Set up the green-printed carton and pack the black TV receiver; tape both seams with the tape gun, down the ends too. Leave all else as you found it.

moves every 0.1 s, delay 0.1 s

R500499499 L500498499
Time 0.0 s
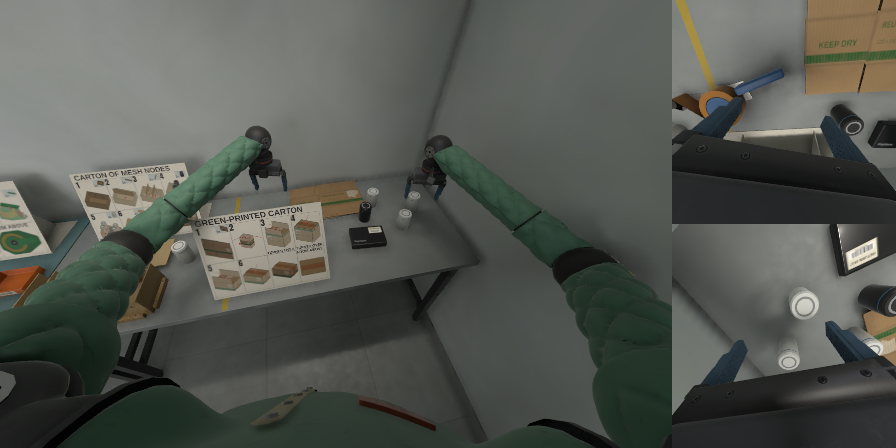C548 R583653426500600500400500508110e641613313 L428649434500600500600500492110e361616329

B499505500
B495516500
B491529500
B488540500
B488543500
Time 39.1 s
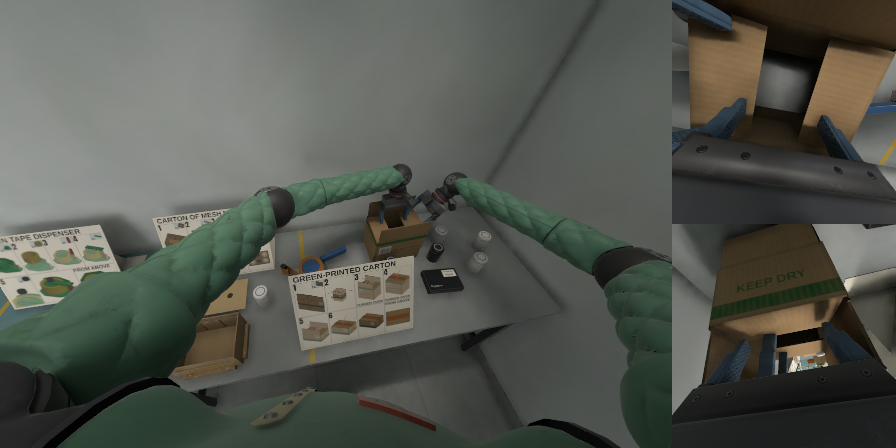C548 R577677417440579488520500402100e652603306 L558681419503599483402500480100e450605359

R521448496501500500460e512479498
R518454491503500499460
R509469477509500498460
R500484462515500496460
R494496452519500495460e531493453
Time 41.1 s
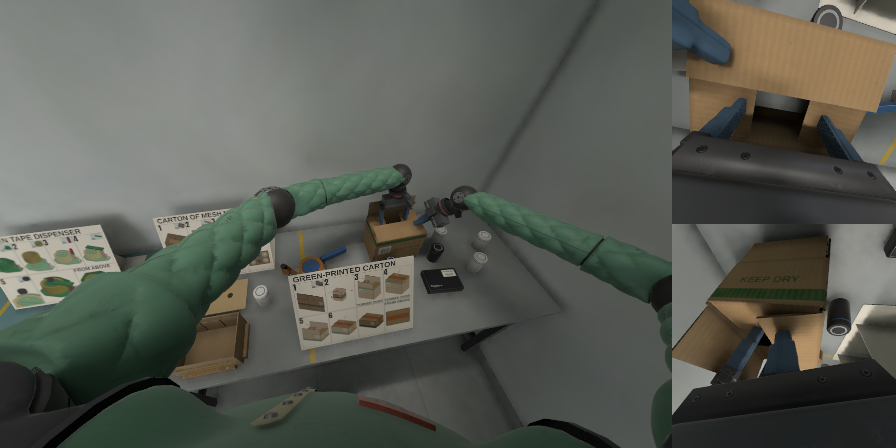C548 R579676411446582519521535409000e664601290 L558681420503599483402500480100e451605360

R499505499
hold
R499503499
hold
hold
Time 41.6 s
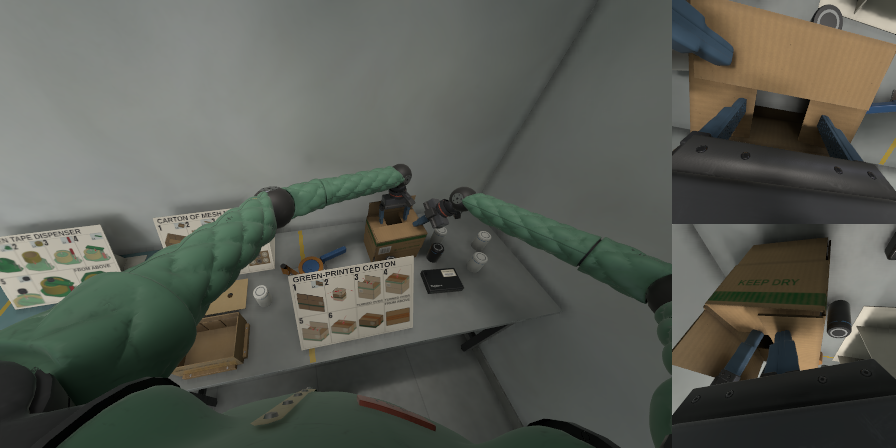C548 R578678411447582519521535409000e664602290 L558681420503599484402500480100e451605360

hold
L499477498499500500460
L499454498499500500460e501480507
L498445498500499499460e499475511
L498453498500498499468e502480508
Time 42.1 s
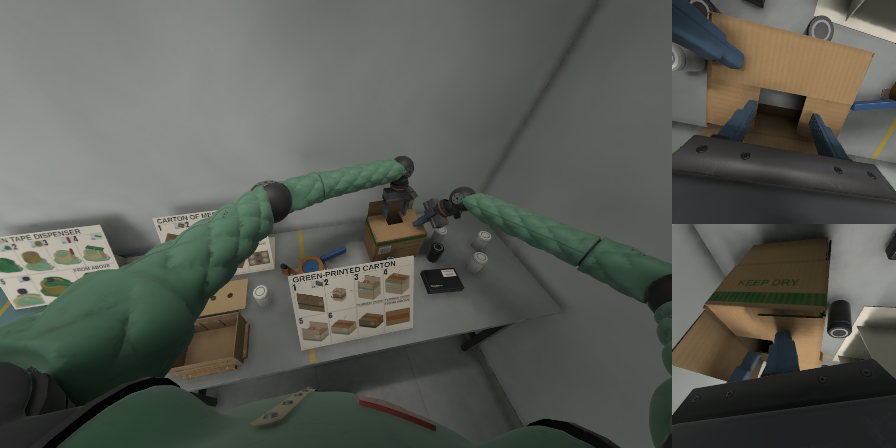C548 R578677411447582519521535409000e664601290 L558667420504599483402500479060e447599363

L499468500499495499500e506490503
L500479502499490499500
L500489503498483498500
L501491505497476496500
L501492507497469494500
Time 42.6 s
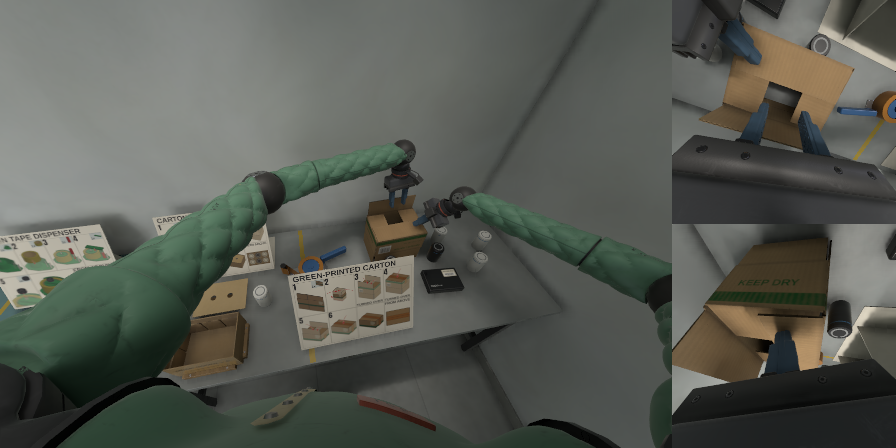C548 R578677411447582519521535409000e664601290 L558657421511598483410502457043e444597364

L501493509496463494500
L501495510496461494500e497511496
L502498511496461494500
L502498513496458493500
L502499513496456493500
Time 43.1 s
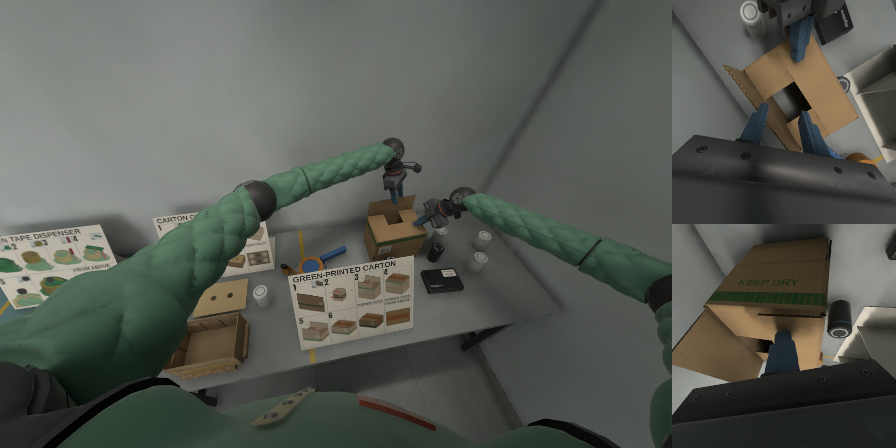C548 R578677411447582519521535409000e664601290 L560656427531595491458505409043e436604361

L501499512496459493500
L501500511497464494500e500511495
L499502509497471495500
L500503506498478497500
L499510503499486498500
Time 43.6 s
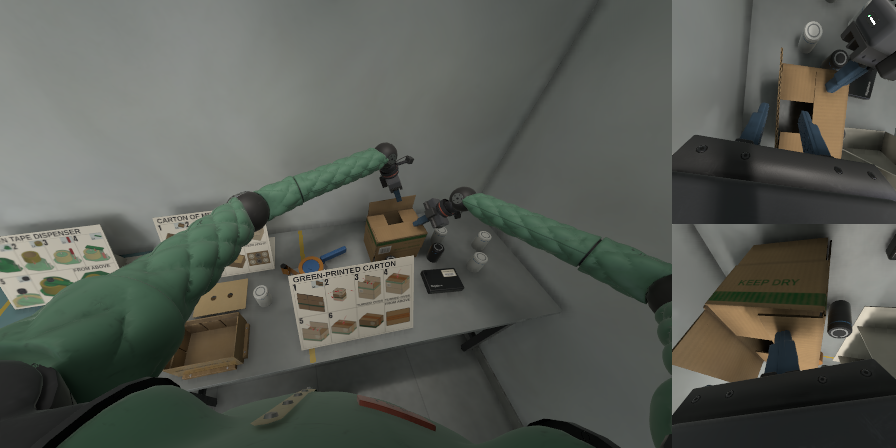C548 R579677411447582519521535409000e664601290 L561657433541591507516501401043e432610359

L500515499500493499500
L502511488500497499500
L505503476
L505505469
L505511469
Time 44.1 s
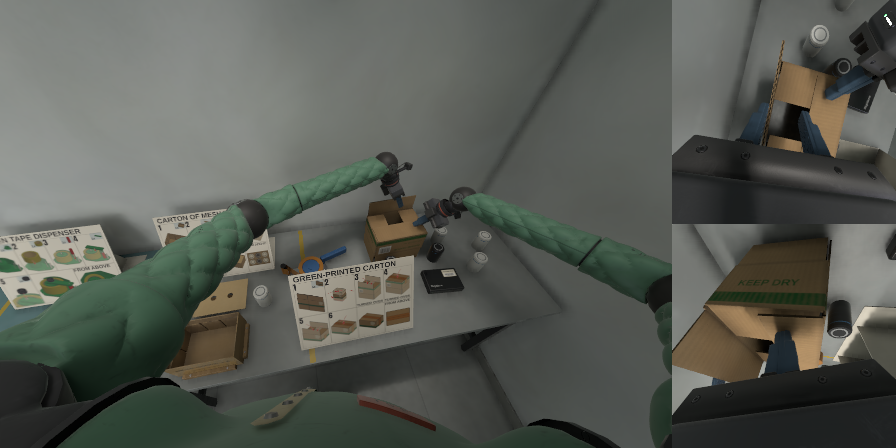C548 R579678411447582519521535409000e664601290 L563662426541591510523500403043e430615356

L504519473e505512494
L504525476
L503530480
L502531485
L501524492
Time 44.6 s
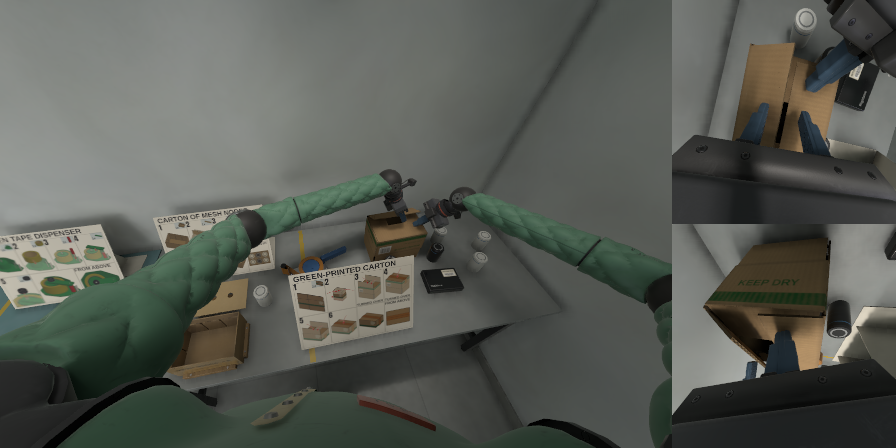C548 R579678411447582519521535409000e664602291 L565673416541590510523501403043e429622353

L499516496
L499507499
hold
hold
R504481496 L495479498
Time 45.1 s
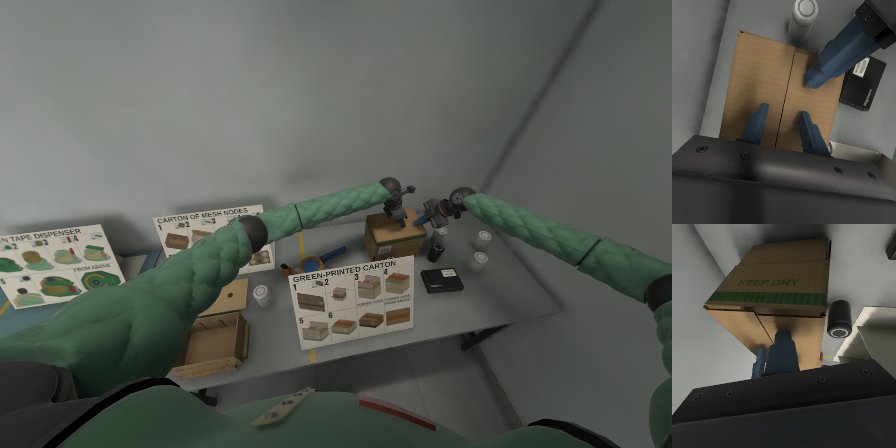C548 R579678411447582519521535409000e664602291 L565678415541591510523501403043e429624351

R509461494 L491458497
R513447494 L488444497e491477513
R511449493 L489448496
R507465495 L492465497
Re499495505 L496486498
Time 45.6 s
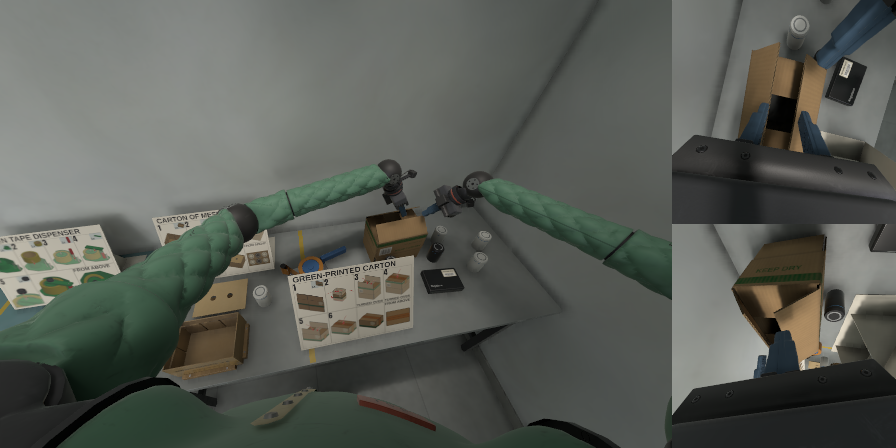C548 R584657409447583519521535409000e670593286 L561656414541591510523500403043e423615355

hold
hold
hold
R498498498
R498497497
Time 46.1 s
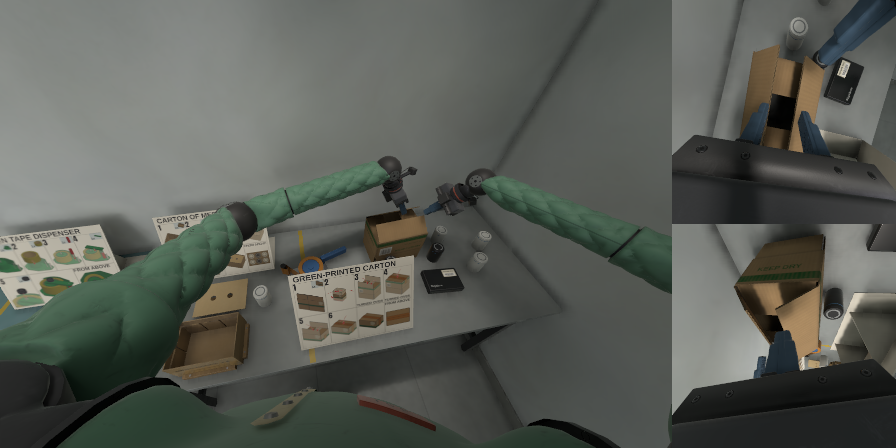C548 R584658409447583519521534408000e670592286 L561657413541591510523500403043e423615355

R497496496 L498497497
L499498497
hold
hold
hold
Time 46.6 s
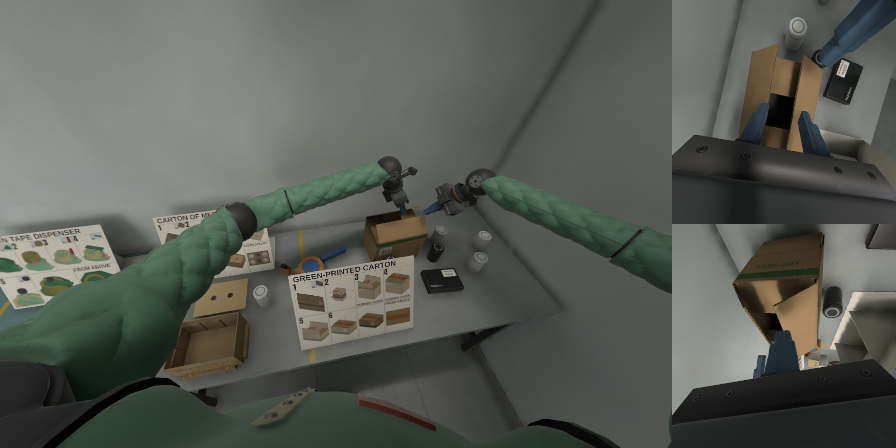C548 R583657408447583519521534408000e670592286 L561656413541591510523500403043e423615355

hold
Re497493510
Re499483512
Re499479514
Re498481514
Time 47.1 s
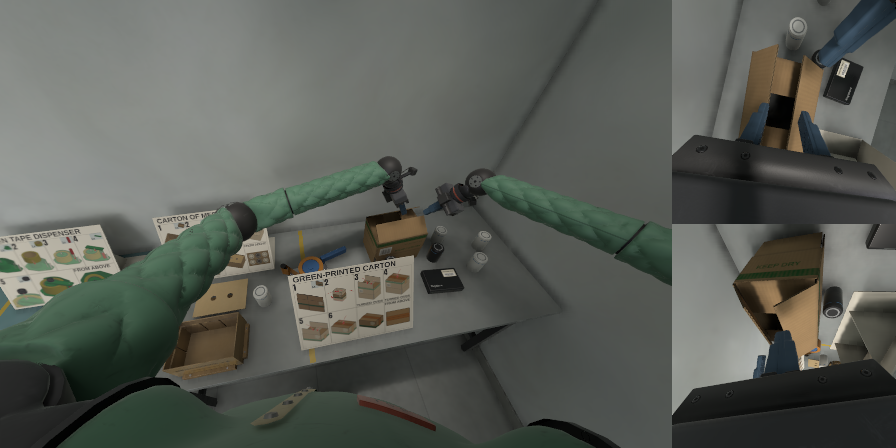C548 R583657408447582519521535409000e671585288 L561656413541591510523500403043e422615355

Re497483514
Re497483513
Re496481515
Re495481516
Re495481515
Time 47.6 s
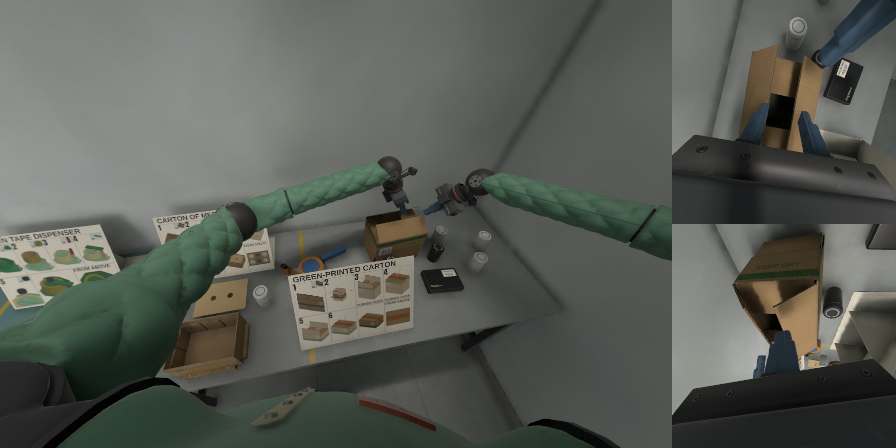C548 R583657408447582519521535408000e672573291 L561656413541591510523500403043e423615355

Re494483515
Re493484516
Re493482516
Re493483515
Re491483517
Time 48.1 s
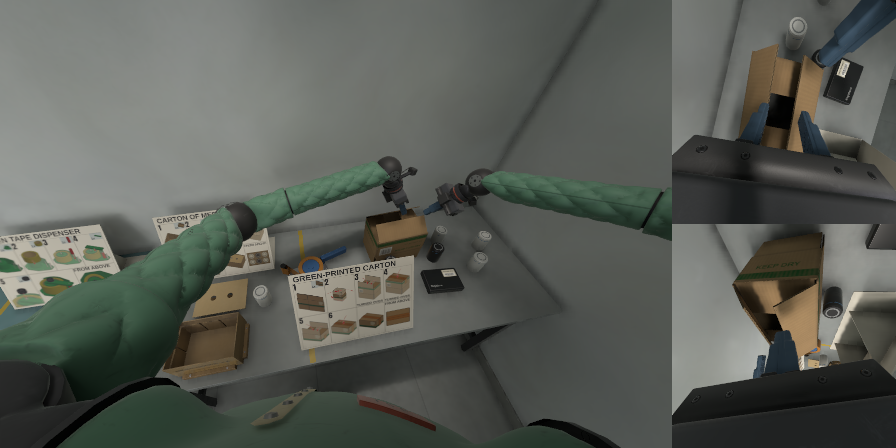C548 R583657408447582519521535408000e671561295 L561656413541591510523500403043e423615355

Re491485516
Re490485517
Re490484517
Re489483517 Le508502500
Re488485517 Le508502500
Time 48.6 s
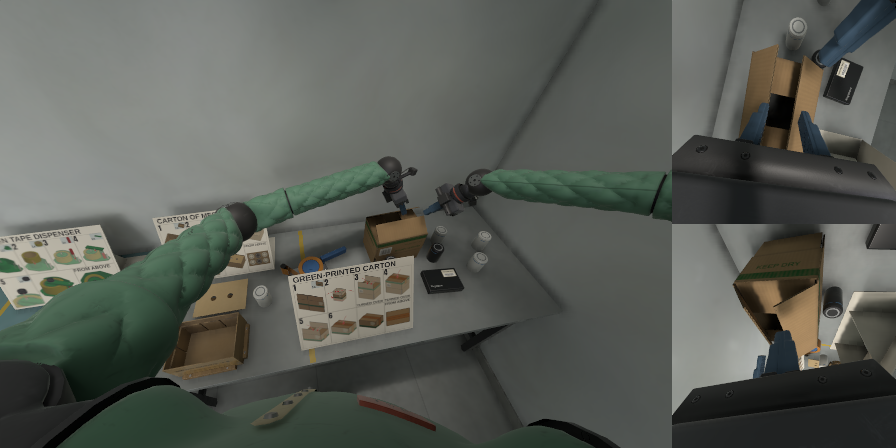C548 R584657408447582519521535408000e669550300 L561656413541591510523500403043e423616355

hold
hold
hold
hold
R474492493497493497540 L480482492498502501500
R448485488493486495540e476502533 L461467485497504501500
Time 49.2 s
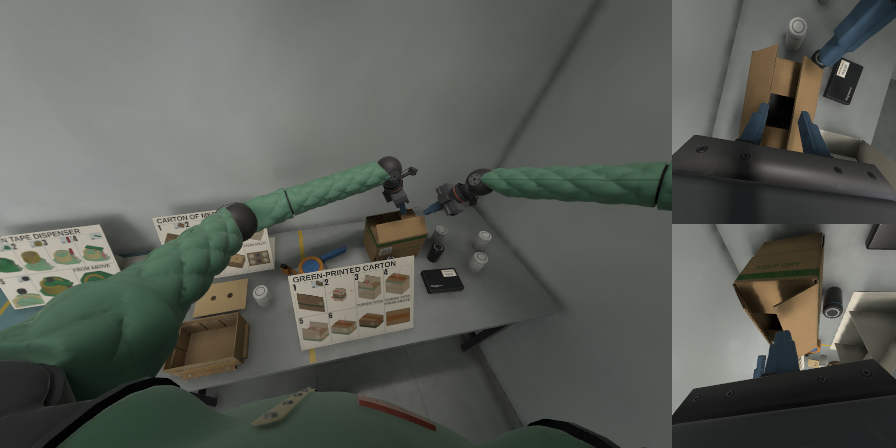C548 R583657408447583519521534408000e666546303 L561656413541591509522500403043e420615355

R430480486491482494540e466498544 L447457482496505501500
R433483485491483493540e463496544 L447459481495505502500
R438483487492483494519e459493545 L449457481495505502500
R442487487492485495500e457497544 L451456480495505502500
R446494487492488496500e457502541 L453457480496504502500
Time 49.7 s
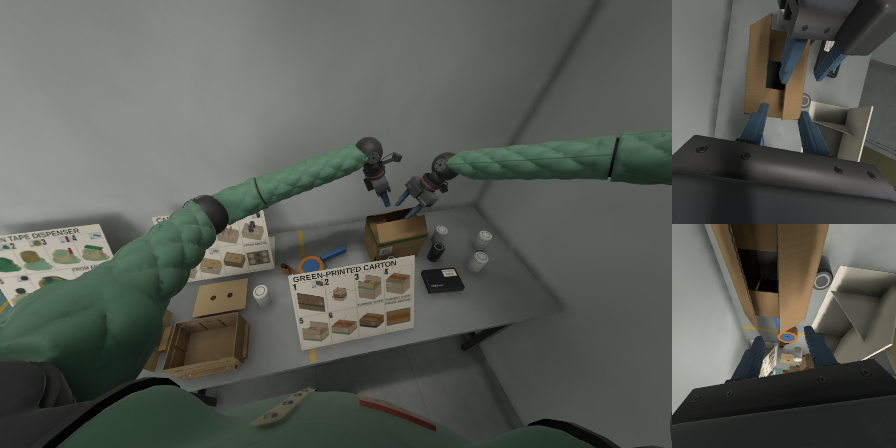C548 R552649401455589491551517416055e651541322 L537636404539592500514494401043e399607354

R444501487493490497500e455506540 L452455480497503501500
R444508490494493498500e454511538 L452456480498502501500
R444514491495496498500e453517536 L453457481
R445522492495499499500e454523533 L454456481499500500500
R445529493495501500500e453529531 L455455481500498499500
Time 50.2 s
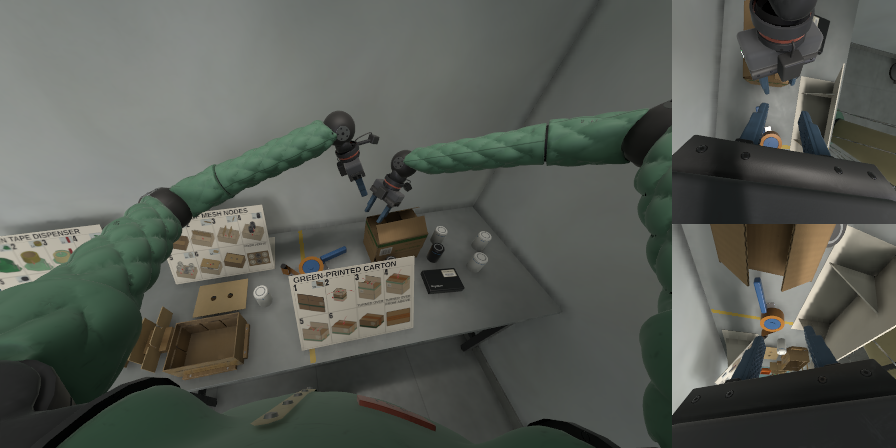C548 R524653396461589475562505422055e629544340 L514614394538593496511491401043e379597350

R447535494496504501500e455533527 L457456481502497499500
R448541494497506502500e457541523 L459456481503496499500
R451542495498508502500e458542520 L460454481504496499500
R453544495498508502500e458544517 L460453481505495499500
R456544496498508502500e460544513 L461454481505495498500
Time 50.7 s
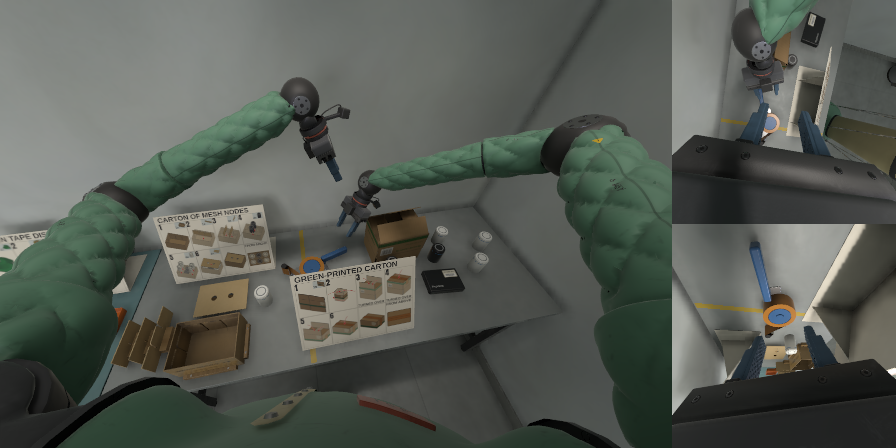C548 R498673394457586473555501416055e610559350 L493592385540592503517496402043e360587342

R460544497498507502500e461545510 L463455482504495498500
R472544498499505502500e467545506 L477472487502497499500
R483548498500503501500e472547502 L492488494
R494548499501502501500e479545498
R499543499e483542496
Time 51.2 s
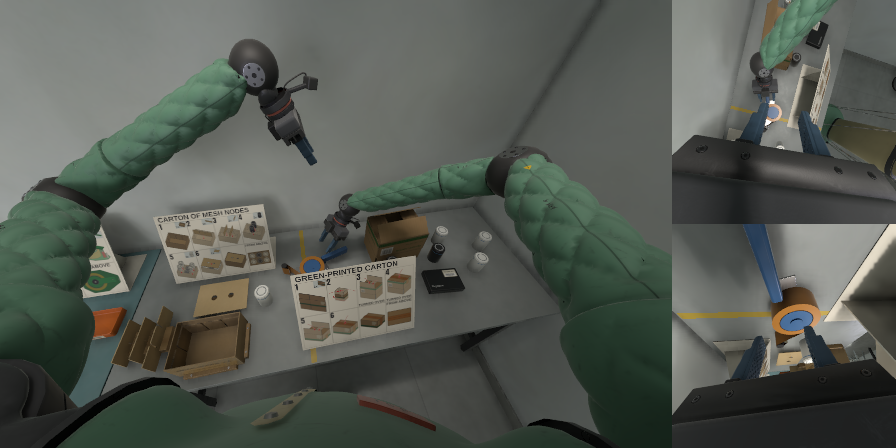C548 R483697393453584474547499412055e597579353 L481578380541590510523500403043e352581337

R502527499e488529497
R501510498
hold
hold
R501497499
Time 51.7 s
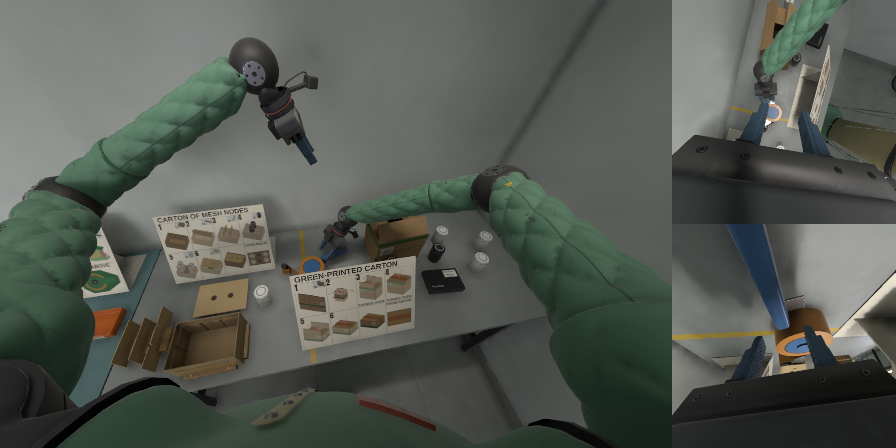C548 R482707393452584475547500412055e594584352 L480578380541591509523500403043e351581336

hold
R503499500 L503499499
R504499501 L504499499
R504498501 L504499499
L503499499
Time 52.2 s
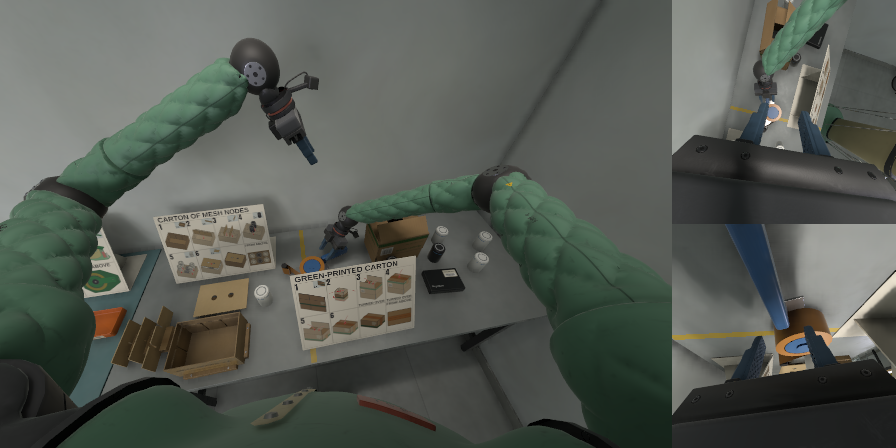C548 R483707393452584475547500412055e595584352 L481578380541591509523500403043e352581337

R501498498
hold
hold
R500507498
R500516497
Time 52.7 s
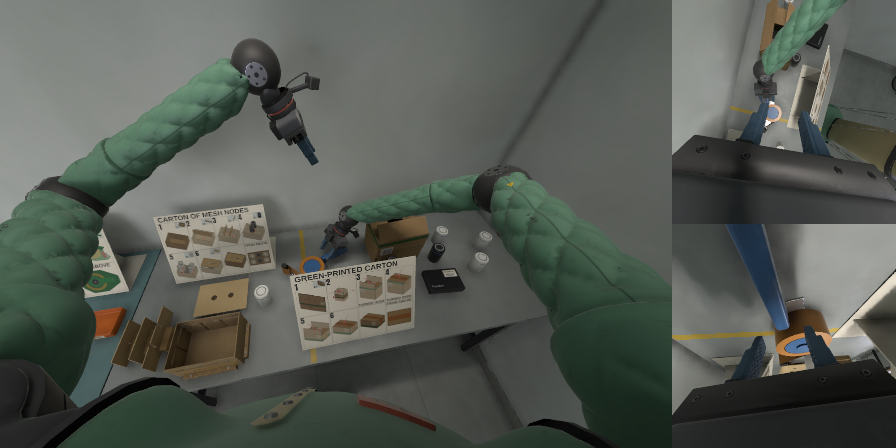C548 R483707393452584475547500412055e595585352 L481579380541591509523500403043e352581337

R500522496499499500500e486526496
R500521498e484523497
R500521498500500500500e485525496
R501520498e488525495
R501512499
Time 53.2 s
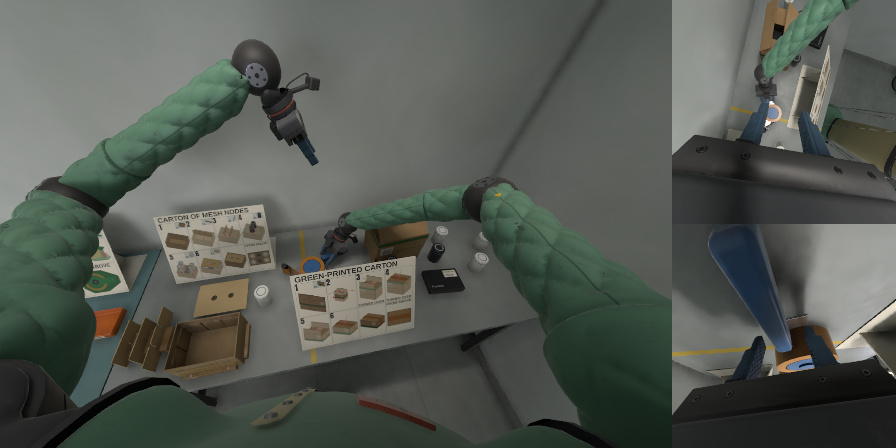C548 R483719392452584474547499412055e591594350 L481579380541591509523500403043e352582337

hold
hold
hold
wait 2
R500498498
hold
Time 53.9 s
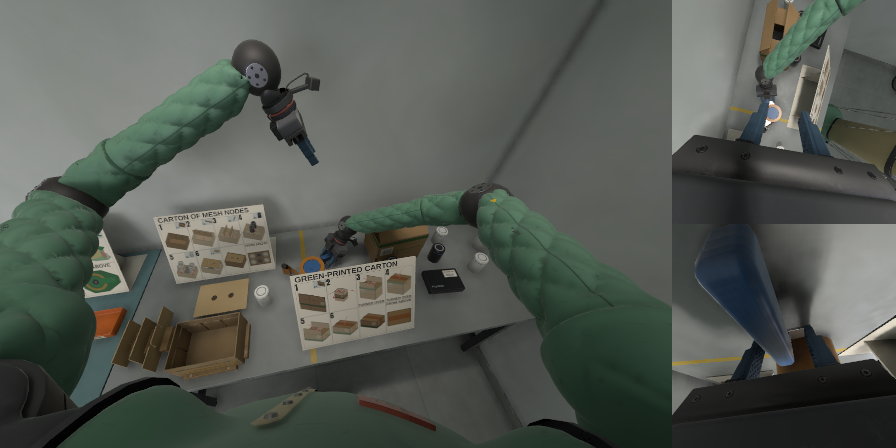C548 R483721393452584474547500412055e591595350 L481579380541591509523500403043e352582337

hold
R500499499
hold
R500498499500500500460
R501498499500500500460
R501498499500500500460
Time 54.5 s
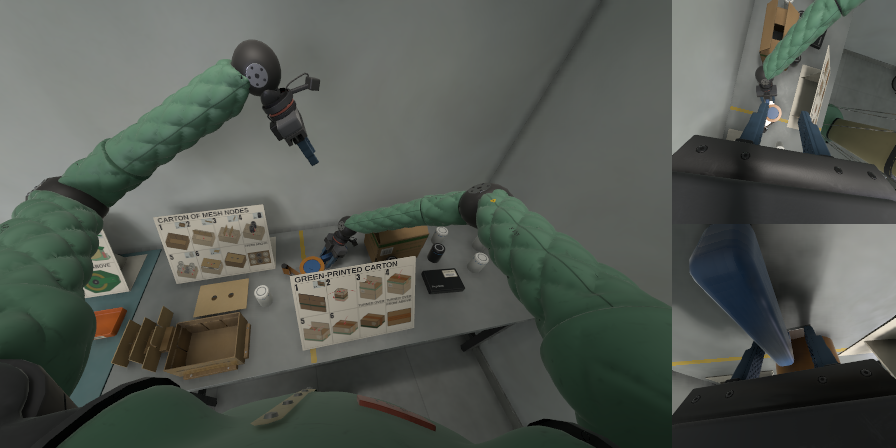C548 R483721393452584474547500412055e591595350 L482579380541591509523500403043e352582337

R501499499500500500460
R500498499501500500472
hold
hold
hold
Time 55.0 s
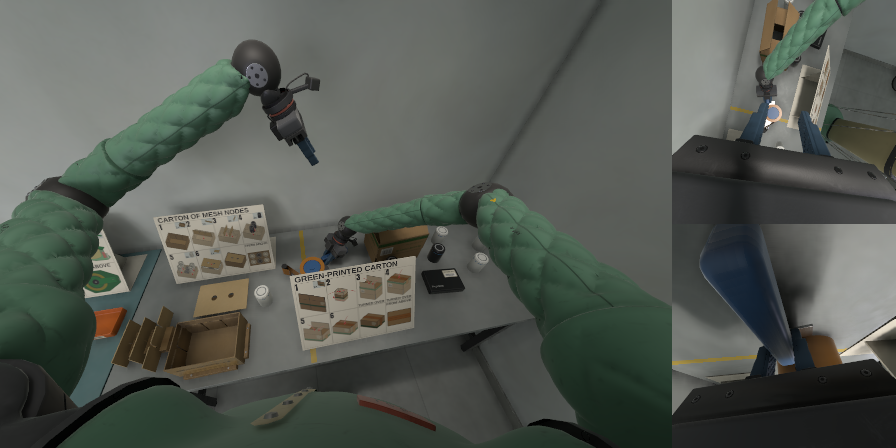C548 R483721393452584475547500412022e591595350 L481579380541591509523500403043e352582337

R501481498
R501463498e506481505
R501450500e509472506
R501450500e507477505
R501451499e508479503
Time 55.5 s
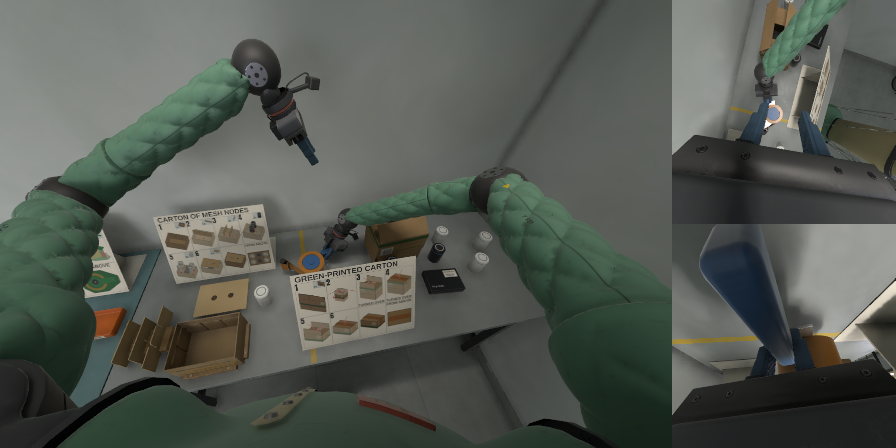C548 R483705392453585475547500412022e596582352 L482579380541591509523500403043e352581337

R500455499e507481502
R501470499499500501500e503490501
hold
hold
hold
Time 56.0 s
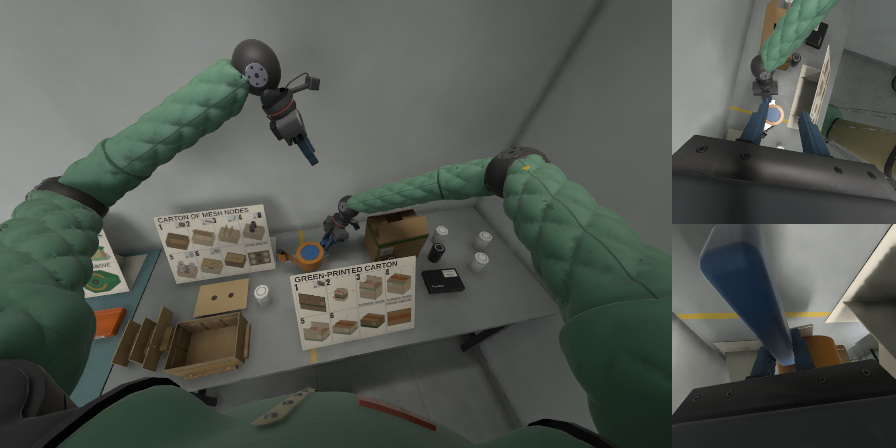C548 R483694392453584475547500412022e598573353 L481579380541591509523500403043e352581337

hold
R501497498499500501500
Le500495501
Le493484499
R500497499 Le490476498
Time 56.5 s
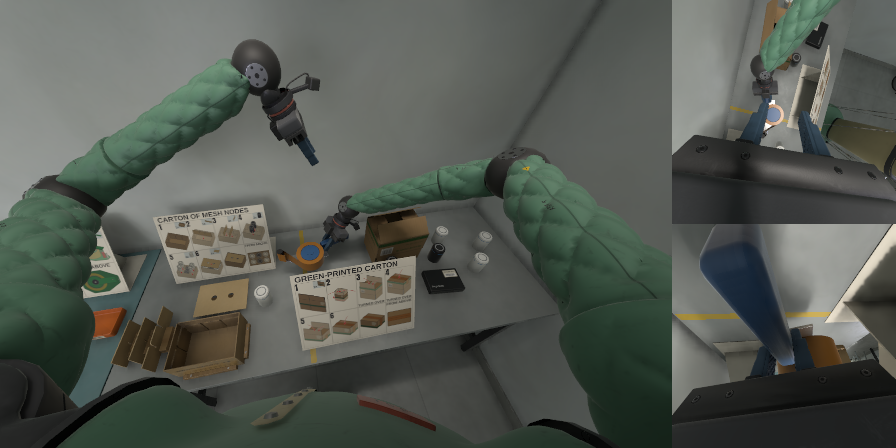C548 R483694392452584474547500412022e598573353 L482579380541591509523500403043e350578336

L501498498e491474498
R500497499499500501500 Le494475499
Le494476499
Le493476498
Le494476498
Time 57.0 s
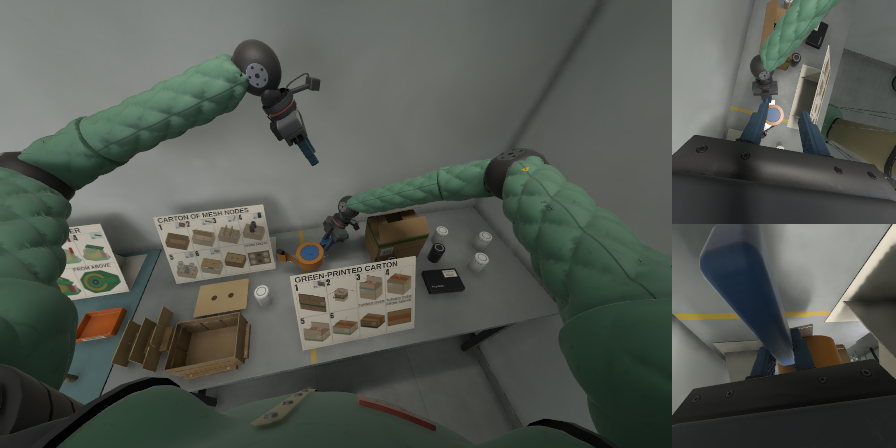C548 R483694392452584474547499412022e599574353 L482579380541591509523500403043e345563335

Le495477498
Le498477499
Le498476499
Le498476498
Le501481500
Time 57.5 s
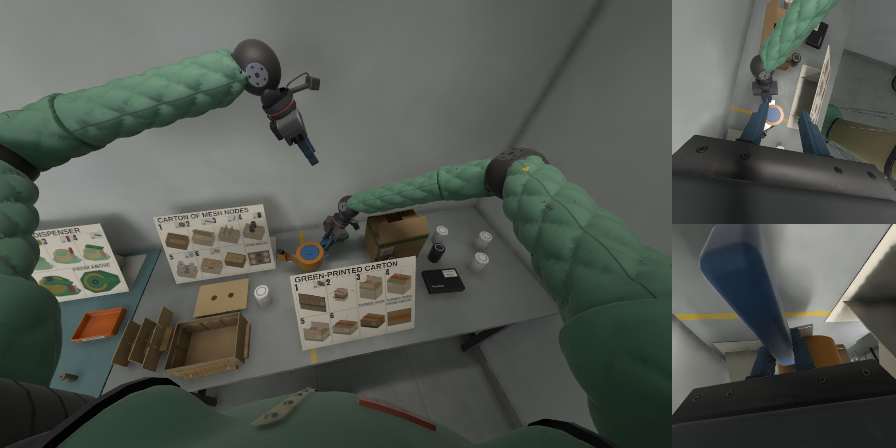C548 R483694392452584474547500412022e598574353 L482579380541591509523500403043e342549332

hold
hold
hold
hold
L501498498501500500540
L501498498501500500540
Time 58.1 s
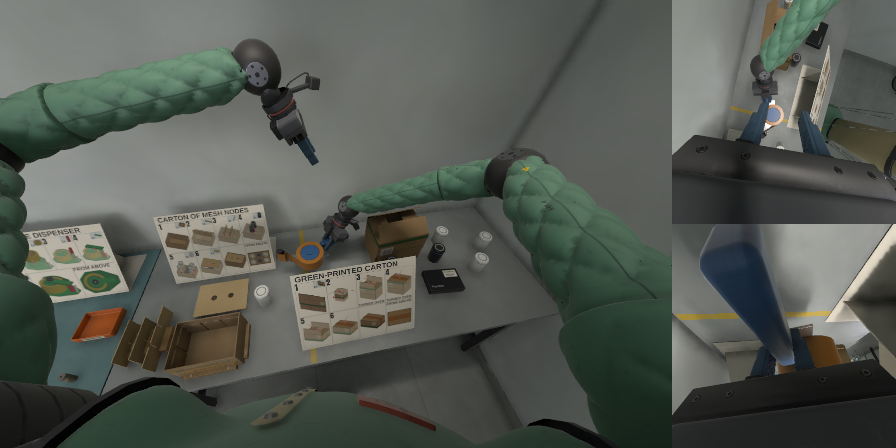C548 R483694392452584474547500412022e598574353 L482579380541591510523500403044e342547332

L502498498500500500540
L502499498500500500535
hold
hold
hold
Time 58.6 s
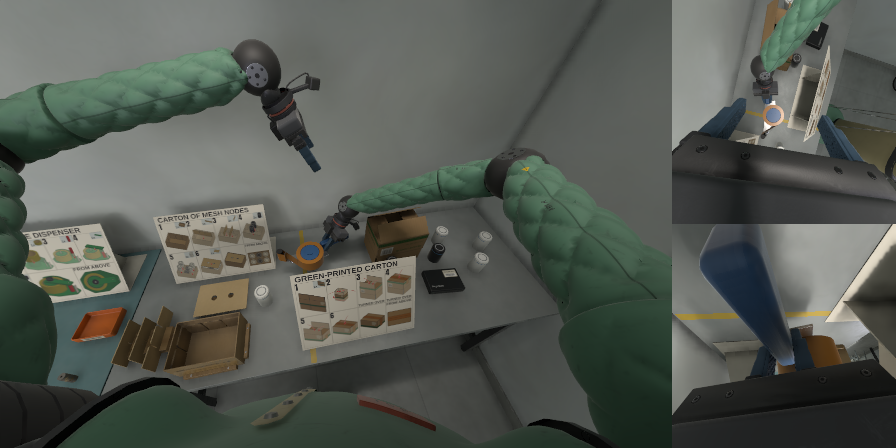C548 R483694392452584474547500412022e598574353 L482579380541590510523500403100e342547332

hold
R508488500501496501500
R522468504503488500500e509487499
R535450509505482499500e515474499
R541442511505479499500e518469497
R542443509505478498500
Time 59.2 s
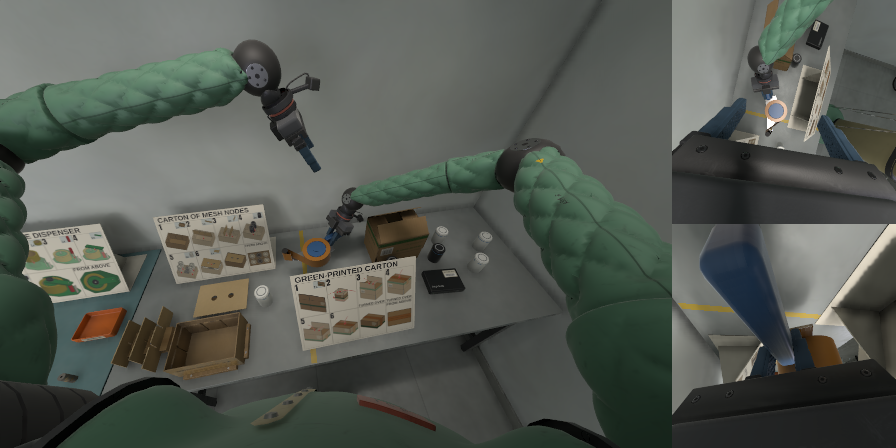C548 R492681395459586471563503422022e606562352 L482579380541590510523500403100e342547332

R541444510505479498500
R540445510505479498500e515473495
R541443511506478499500e512470495
R543442512506478498500e514467492
R545444511507479498500e516471490
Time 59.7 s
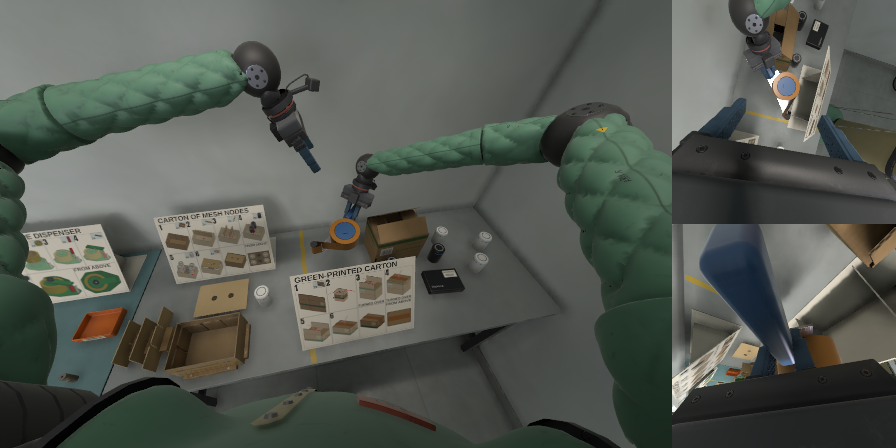C548 R512653401474591467588508453022e617543347 L481579380541591510523500403100e341547332

R548444513509479498500
R550448513510480498500
R550453513511483498500e523478483
R549458513513485499500e524479481
R550463514515487500500e527482478
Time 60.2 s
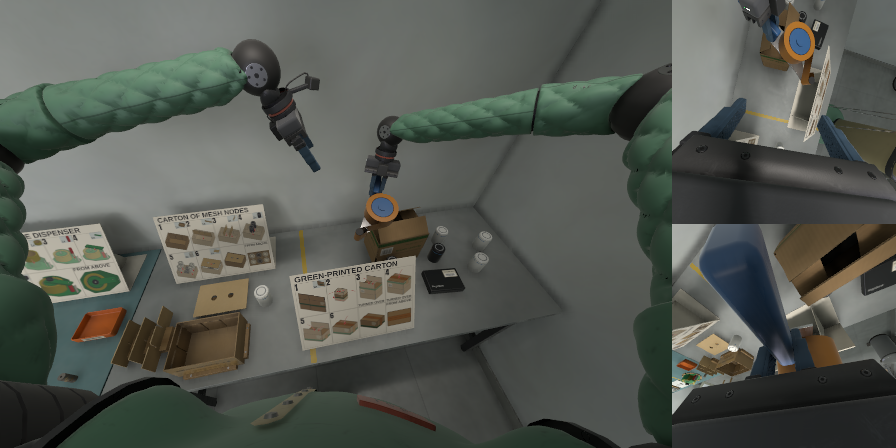C548 R535629408487597478599510487022e631527336 L481579380541591510523500403100e341547332

R552467514516488500500e530490476
R552472514517491501500e532494473 L511503502496500498500
R552476514518493502500e534500471 L534513508489501492500
R552482514519495503500e535506469 L552522514484502488500
R553487515521496504500e536510466 L557525516483502488500
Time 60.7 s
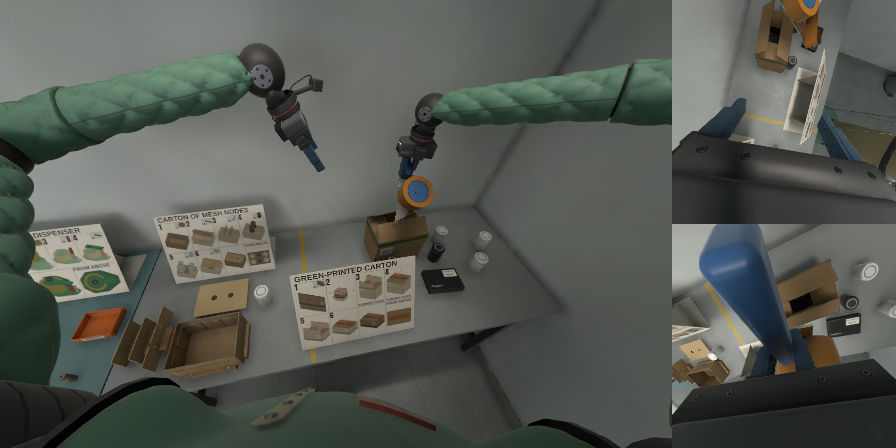C548 R561615417487599508599512509022e652523319 L490583383548588500521489403100e349553340

R555491515523498505500e537514462 L552527516486501489500
R558492515525499506500 L547529514490501491500
R559493513527500507500 L541533512495500494500
R561492513529501508500e535530455 L539540513499499496500e538528521
R560493513528501508500e528529460 L537548515503498498500e536526518
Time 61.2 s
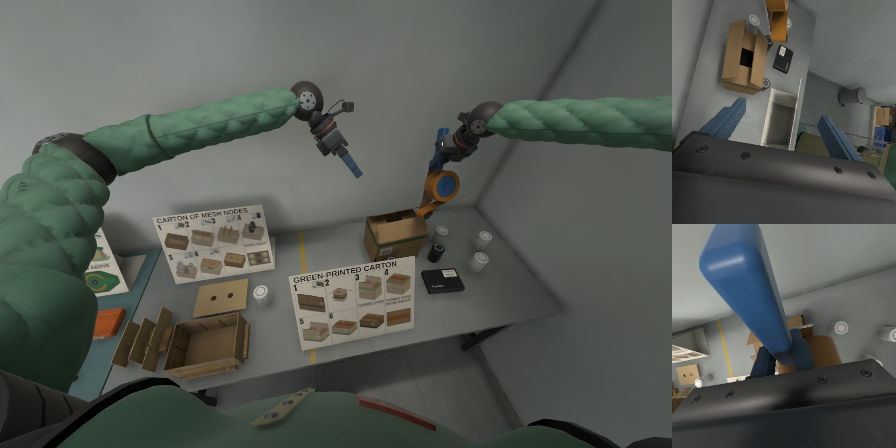C548 R589612425476583550597516519022e673533291 L514599390560578483516467407100e366567350

R555496513526501507500e520529468 L535557517507498500500e537526516
R545506511522501506500e513529479 L532563519511497502500e538525515
R529518507516500504500e505527493 L529564519513496504500e537521514
R515531503509500502500e500529504 L526562518514496505500
R502539500e496527512 L523558516514496505500
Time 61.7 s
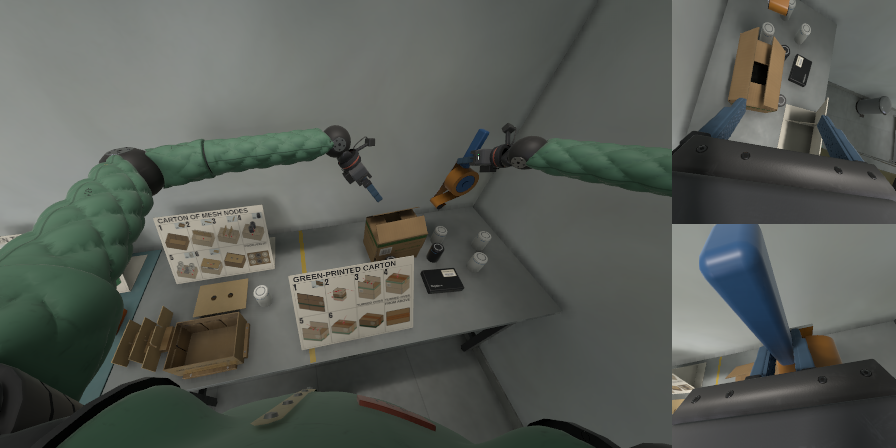C548 R612616431469556577595518525022e680547279 L531630401558581497521482404100e381577358

R496544498501500501500e493528516 L520556513513497505500e524513507
R493546497e492531517 L516555509510497504500e533527506
R495545496e492531516 L511549507507498503500e527530501
R495547496e490532516 L505550502e521533498
R495537496e491527515 L500538501e515523498
